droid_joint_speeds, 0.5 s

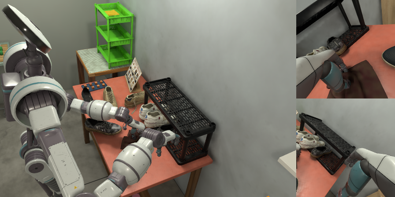R joints 12 65 -8 119 53 -53 18, 597 -395 302, 17 5 -98, 95 26 18, 98, tips 21 -1 153, 30 117 155, 6 117 155. L joints 28 18 -47 97 6 -66 36, 609 -26 27, 0 0 -100, -97 25 0, 21, tips 21 -35 153, 29 -78 155, 6 -74 155. Torso joints 561. Base. Camera -20 -1189 1399, 40 69 -61, 88 -46 7

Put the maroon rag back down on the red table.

[0.00, 0.00, 0.00, 0.00, 0.00, 0.00, 0.00, 0.18, 0.000, 0.000, 0.000, 0.000, 0.000, 0.000, 0.000, 0.000, 0.000, 0.04, -0.02, 0.01, -0.06, 0.03, 0.01, -0.02, 0.97, 0.000, -0.014, 0.001, 0.000, 0.015, 0.000, 0.000, 0.014, 0.000, 0.000, 0.000, 0.000, 0.000]
